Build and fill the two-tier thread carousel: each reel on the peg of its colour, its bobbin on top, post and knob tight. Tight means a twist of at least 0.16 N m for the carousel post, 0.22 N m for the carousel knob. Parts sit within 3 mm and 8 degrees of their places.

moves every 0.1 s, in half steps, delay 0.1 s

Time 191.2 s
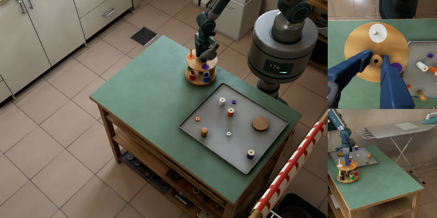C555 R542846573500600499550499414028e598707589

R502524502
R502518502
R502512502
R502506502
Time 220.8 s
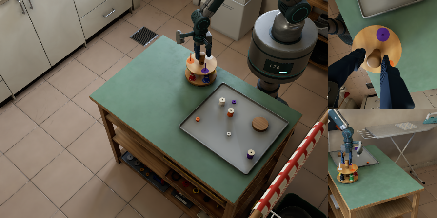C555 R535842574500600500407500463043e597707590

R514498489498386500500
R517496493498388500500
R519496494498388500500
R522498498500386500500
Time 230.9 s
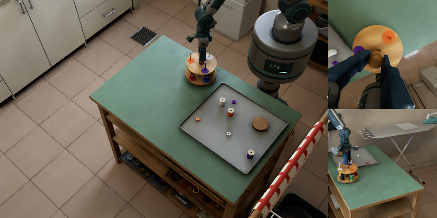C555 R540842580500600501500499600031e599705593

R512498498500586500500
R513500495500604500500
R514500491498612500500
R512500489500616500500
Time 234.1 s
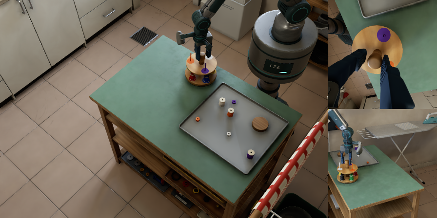C555 R536843575500600500404500472040e597707590

R502496502
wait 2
R502494502
R500490502
R500476500
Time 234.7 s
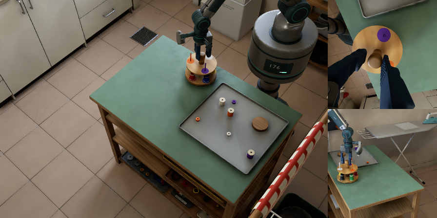C555 R536842575500600500404500471040e597707591

R502460500
R504442499500496500500
R505436497500492500500
R509450486500484500500
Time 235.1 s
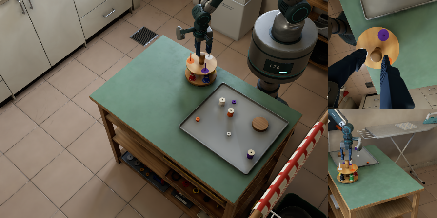C555 R536833574500600500405500470040e602704592

R515472473500476500500
R522492459500468500500
R530506447500466500500
R534516438500464500500
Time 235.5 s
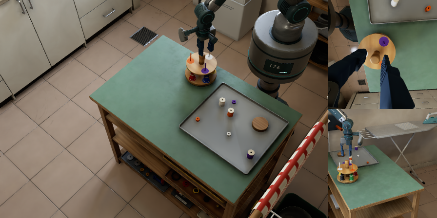C555 R539828567500600500412500452040e607701590

R537524431500464500500
R539526429498464500500
R537526429498464498500
R537524431498464498500
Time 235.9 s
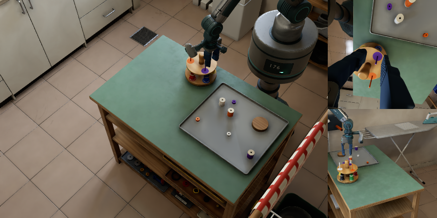C555 R547834552499600501428500430040e607702583

R537526431498464500500
R536526436498464500500
R533526440498464500500
R530528445498464500500
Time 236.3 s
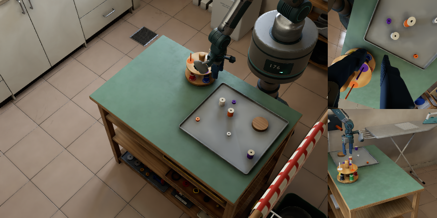C555 R554840538500600501450500414040e607705574

R527528450498466498500
R526530456500466498500
R522532459498466500500
R524542458498468500500
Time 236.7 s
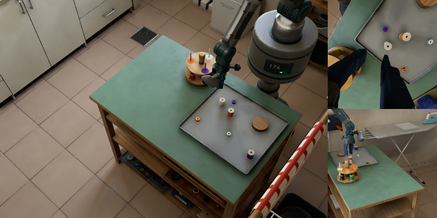C555 R559847527500600501474501403040e606709566

R525550460498470500500
R518554468498474500500
R513550481498478500500
R507538493500484500500
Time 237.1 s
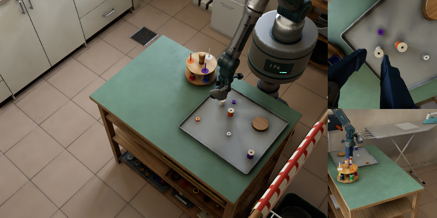C555 R563858519500600500495500400040e604716558

R504522499500492500500
R502510502
hold
hold
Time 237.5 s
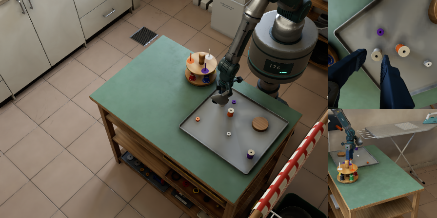C555 R563863518500600500501500400040e601720554

hold
R502516502
R505532503498498500497
R505532503
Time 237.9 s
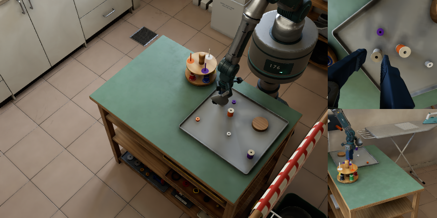C555 R563866518500600500501500400040e601720554

R502522502500500500500
R502514502
R503508504
R503502504
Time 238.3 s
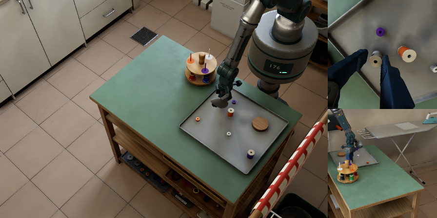C555 R563871519500600500501500400037e598724552

hold
hold
R502496502500500500486
hold
hold
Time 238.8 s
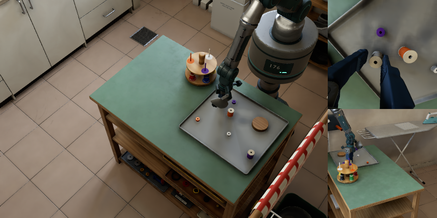C555 R563871519500600500501500400036e598725552

hold
hold
R502498500
R502498500500500500490
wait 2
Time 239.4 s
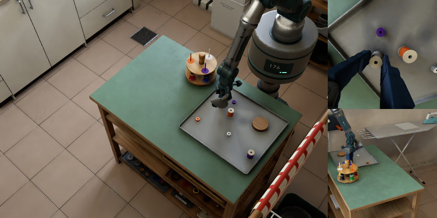C555 R563871519500600500501500400029e598725551

hold
hold
hold
R500478508
R498456519
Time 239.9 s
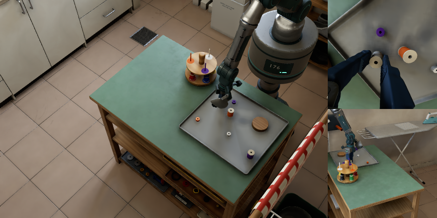C555 R563871519500600500501500400029e598725551

R495436544498498500500
R491430567500496500500
R486428584
R484432591502498500500
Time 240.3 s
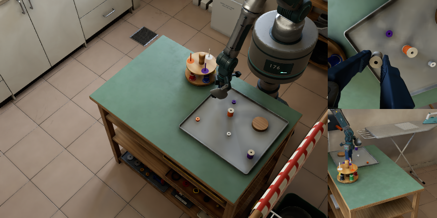C555 R562860527500600499503499400029e601715561

R484434593502496500500
R485436595502496500500
R485434595502496500500
R483434595
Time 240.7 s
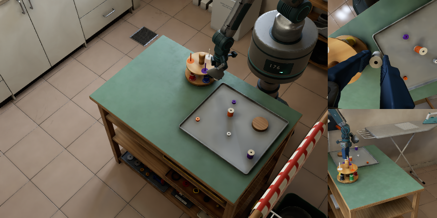C555 R558846547500600499505499400029e606705576

R483434595502498500500
R484436593502496500500
R485440589
R486450582502496500500
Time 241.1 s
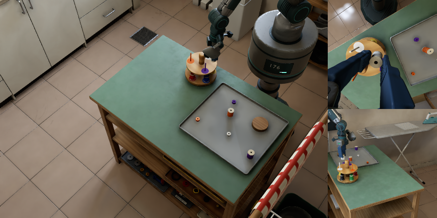C555 R554832567500600499508499400029e614698590

R489472567
R492494553
R496510529
R498516513502498502500
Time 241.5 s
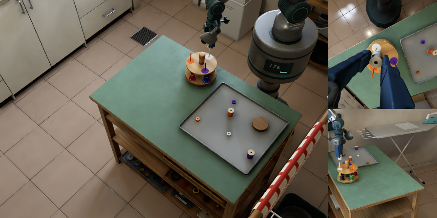C555 R551826581500600499509499400029e617695597

R501512504
R502504502
hold
hold
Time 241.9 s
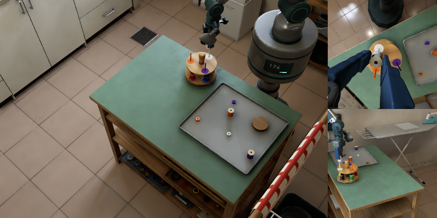C555 R551829583500600500510500401029e615696597

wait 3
R504502501
R507506503
R507510503
R504514501
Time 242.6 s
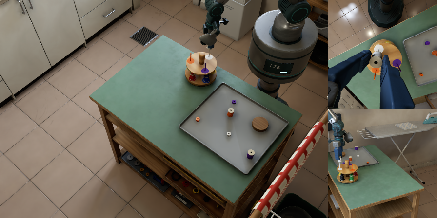C555 R551830583500600500510500401029e615696597

R502516502
R502520502
R502530502
R502540502
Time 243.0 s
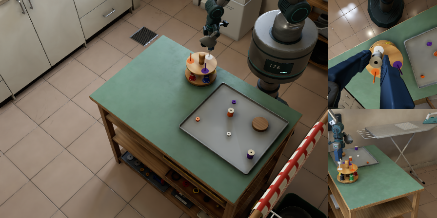C555 R552834583500600500510500401029e612698596

R502546502
R502542502
R502532502
R504520501
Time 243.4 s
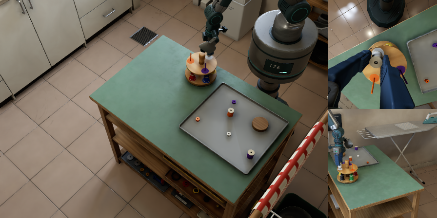C555 R551844583500600500510500401029e605702594

R504510501
R502504502
hold
hold
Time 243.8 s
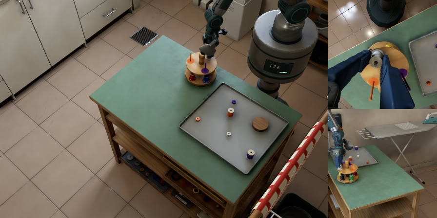C555 R552847583500600500510500401029e602703594

hold
R502498502500500500510
R502498500500500500508
hold
hold
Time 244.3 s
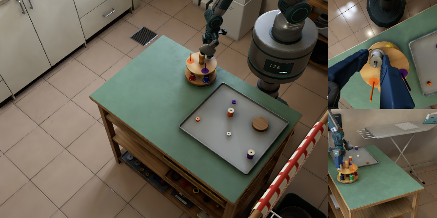C555 R551847583500600500510500401039e602703594

hold
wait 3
R502496502
R504492499
R504476499
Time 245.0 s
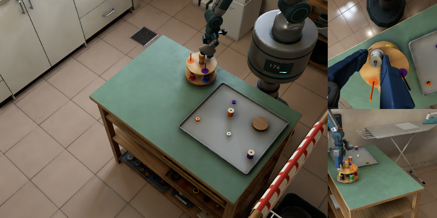C555 R551847583500600500510500401037e602703594

R502458500
R502444498
R504442491
R508454468
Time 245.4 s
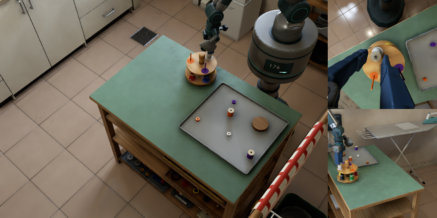C555 R552838582500600500510500401037e608700595

R509474443
R512496418
R515510405
R518516398
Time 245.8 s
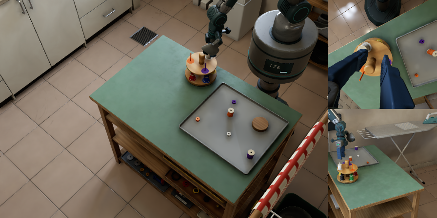C555 R553834568500600501510501401037e612698591

R516516399
R516518399
R516518399498500500503
R518518398
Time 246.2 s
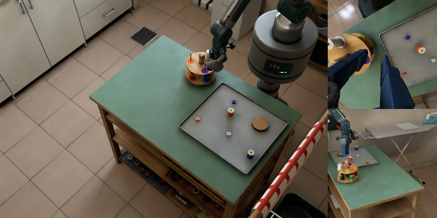C555 R556838546500600501510501401037e610702579

R518518398
R518518398
R516518397
R516518397
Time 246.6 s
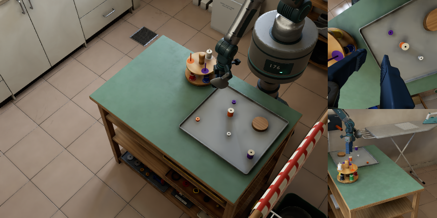C555 R560843524500600501510501401040e609707567

R516518399
R516518399
R516518399
R516520399
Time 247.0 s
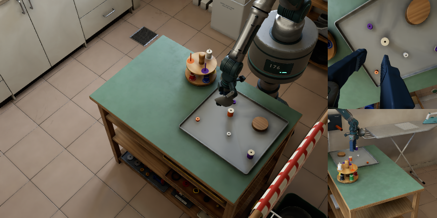C555 R563847501500600501510501401040e608715554

R517524401
R516532407
R514540418
R510546441
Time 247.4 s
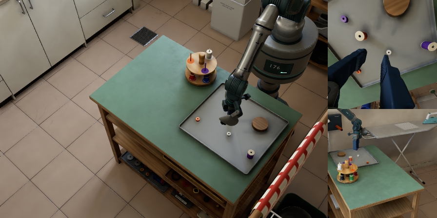C555 R566853480500600501510501401040e608726541

R505546466
R503536485
R501522496
R502510500
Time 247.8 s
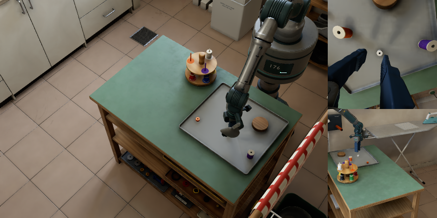C555 R567862473500600501510501401040e607735534

hold
hold
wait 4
R500506502
R500514500500500500494
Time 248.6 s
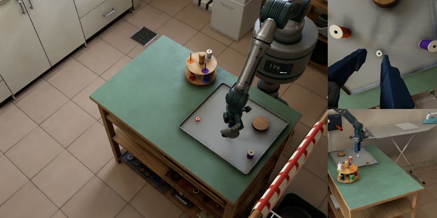C555 R567863473500600500510500401040e607736533

R500526500
R502536500500500500488
R502540500
R502538502
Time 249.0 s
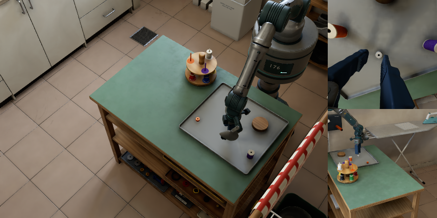C555 R566869473500600500510500401028e605740531

R502526502
R502516502
R502508502
R503508504
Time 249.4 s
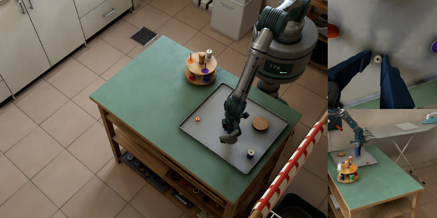C555 R566876473500600500510500401028e604745529

hold
hold
R503502504500500500486
hold
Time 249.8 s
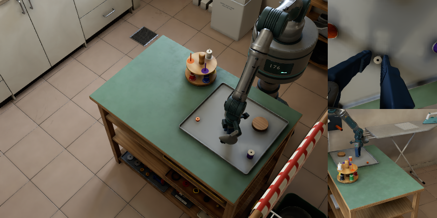C555 R566876473500600500510500401028e604745529

hold
hold
hold
R503502504500500500493
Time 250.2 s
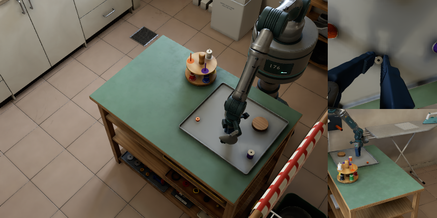C555 R566876473500600500510500401019e604745529

R503502504500500500504
hold
hold
hold
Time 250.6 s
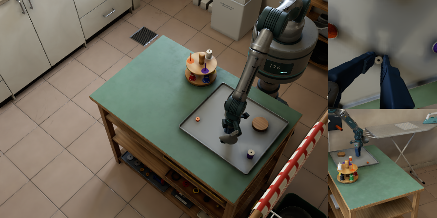C555 R566876473500600500510500401018e604745529

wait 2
R502484510
R500466522
R495448546
R492444571
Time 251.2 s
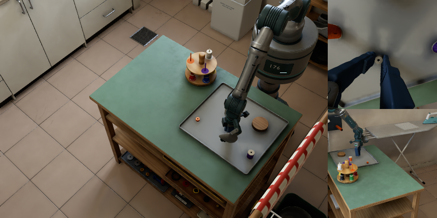C555 R566874475500600500510500401018e604742531

R490448590
R489454598
R488458600
R488458600
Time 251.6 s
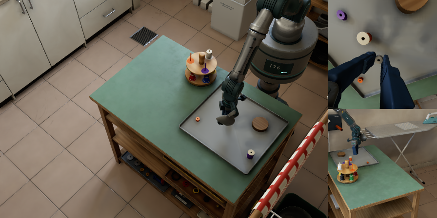C555 R564863492500600499510499401018e604728543

R488458600
R488458600
R488458600
R488458600
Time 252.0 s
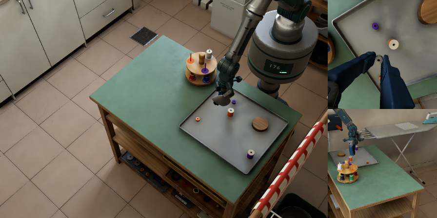C555 R561855514500600499510499401018e604716556

R488458600
R488458600
R488458600
R488458600
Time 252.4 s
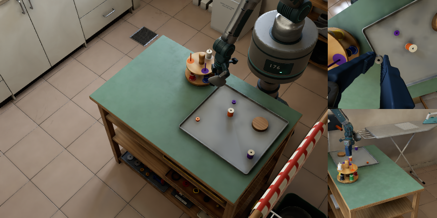C555 R558846535500600499510499401018e606707570

R488458602
R488458602
R488458600
R487460598
